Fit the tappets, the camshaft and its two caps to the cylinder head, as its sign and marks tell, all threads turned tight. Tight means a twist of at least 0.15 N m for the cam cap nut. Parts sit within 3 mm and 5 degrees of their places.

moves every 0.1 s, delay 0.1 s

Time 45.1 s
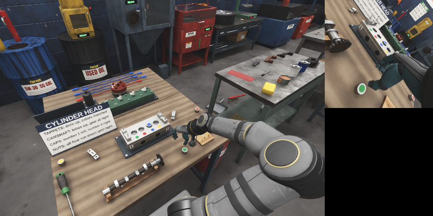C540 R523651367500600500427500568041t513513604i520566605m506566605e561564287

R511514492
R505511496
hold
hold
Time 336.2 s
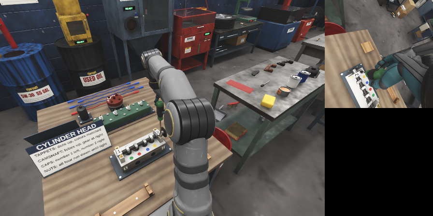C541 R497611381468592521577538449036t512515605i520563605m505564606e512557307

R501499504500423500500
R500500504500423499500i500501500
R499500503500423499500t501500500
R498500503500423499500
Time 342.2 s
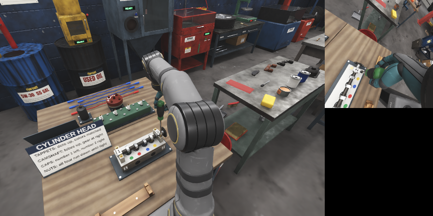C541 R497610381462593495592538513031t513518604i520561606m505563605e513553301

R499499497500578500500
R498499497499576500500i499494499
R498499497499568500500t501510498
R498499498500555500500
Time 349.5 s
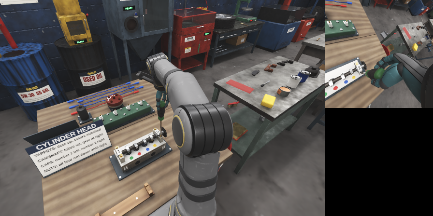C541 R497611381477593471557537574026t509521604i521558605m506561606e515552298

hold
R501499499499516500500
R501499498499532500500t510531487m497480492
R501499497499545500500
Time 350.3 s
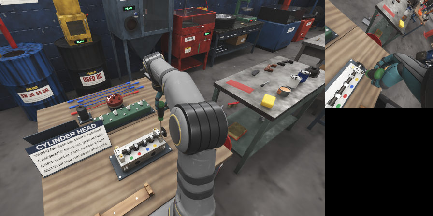C541 R497611381466593487585537537026t508520604i521558605m506561606e514553299

Rt515532487
R500500499
hold
R500500499499502501500
R500500499499510501500t516532486
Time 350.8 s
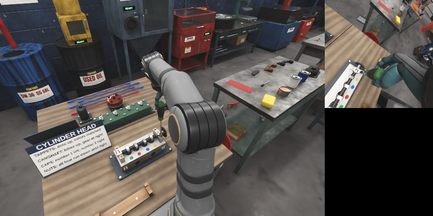C541 R497611381466593488588536532026t508521604i520558605m505560606e513553300

R500500498499520501500
R500500498498528501500
R500500498498530501500
R500500498498523501500
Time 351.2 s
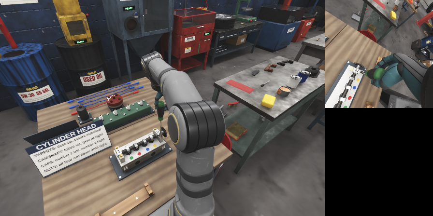C541 R497611381464593494591536519026t509521604i520558605m505560606e513553301

hold
R500500498499507502500t516532486
hold
hold
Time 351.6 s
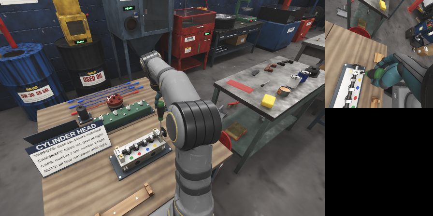C541 R497611381464593500593536502025t510521604i520557605m505560606e512554302

hold
R499499500498495501500t513525491i498488496m499484494
R499499500498486501500t505509498i499496499m500494498
R499499501499472498500t500499500i500501500m500501500
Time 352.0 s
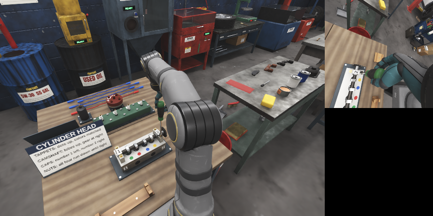C541 R497611381463593500593537502025t510521604i520557605m505560606e513554302

R499499501501459495500t500499500
R498500501504445490500t500499500i499501500m500502500
R497501501508434486500t500498500i500502500m500503500
R497504501513427485500t500494500i500505500m500506500
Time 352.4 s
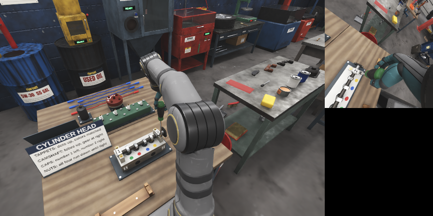C541 R497611381470595488588533536030t510518604i520559605m505562606e513553300

R497507499517425486500t501494500i500506500m500504500
R498509498518428490500t502496500i500504500m500501500
R499511498517432494500t502499500
R500512499514437497500
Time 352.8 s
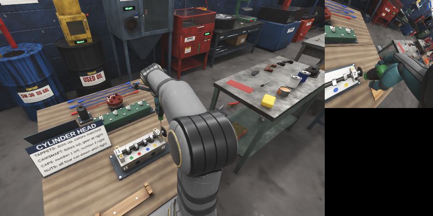C541 R502611380494599488538513591040t511513604i520565605m505566606e519548286

R502511501510441499500
R502510502507447499500
R502508503504458500500
R501506503502470500500
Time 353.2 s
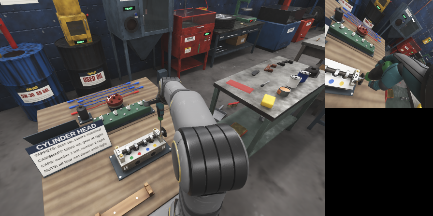C541 R502615379500600498475502597040t512513604i520565605m505565606e520547281

R500503502501482500500
hold
hold
hold
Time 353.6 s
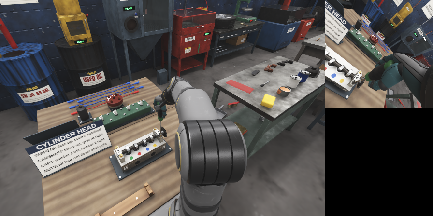C541 R502617380500600500451501587040t512513604i520565605m505565606e521547284

hold
hold
Rt501505500i500496500m500495500
Rt501510500i500490500m500489500
Rt501512500i500488500m500487500
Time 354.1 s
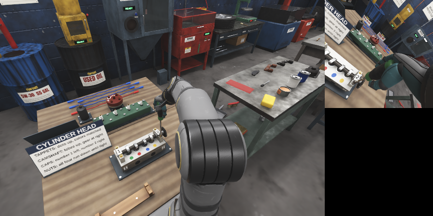C541 R502617380500600500450501587036t512515604i520563605m505563606e521547284

Rt500510500i500495500m500494499
Rt500502500
Rt501514496i498494498m499493497
Rt502524491i498488496m499487494
Rt503529488i498486495m499485493
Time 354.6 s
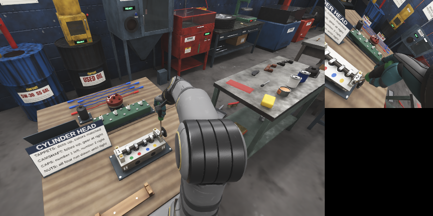C541 R502617380500600500450501587025t513520605i520557606m505557606e521547284

Rt503527489
Rt502528489i498485495m500484494
hold
hold
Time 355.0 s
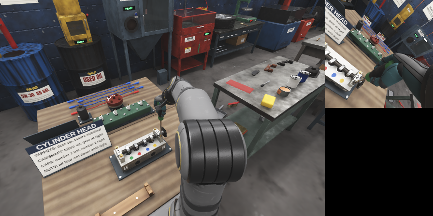C541 R502617380500600500450501587022t513522604i520556605m505556605e521547284

R500497500
R499490500
R496481498500498500500
R488474495500494498500
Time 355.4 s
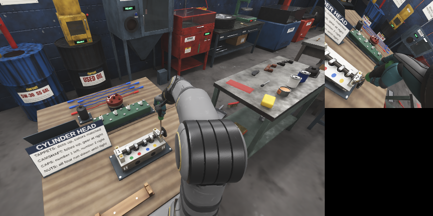C541 R502615380500600500450500587022t513521604i521556605m506556606e521547283

R480473492499489497500
R473479489499483495500
R468487486498479494500
R464494484499476493500
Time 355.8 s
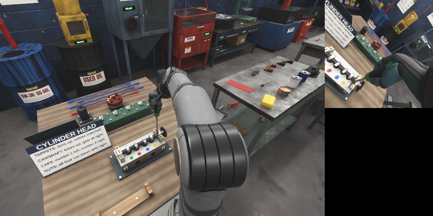C541 R496608377504600499440503580022t513521604i521556605m506556606e520547282

R462498483499475492500
R461500481499475492500
R461501480498475492500
R461502479498475492500
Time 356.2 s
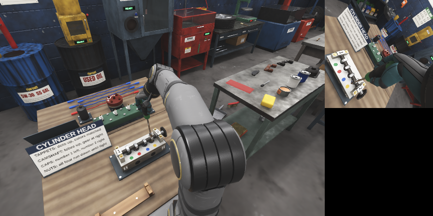C541 R485607372512599500422509562022t513521604i521556605m506556606e519547282

R461503478498474492500
R461503478498474492500
R461502477498474493500
R462503476498475493500
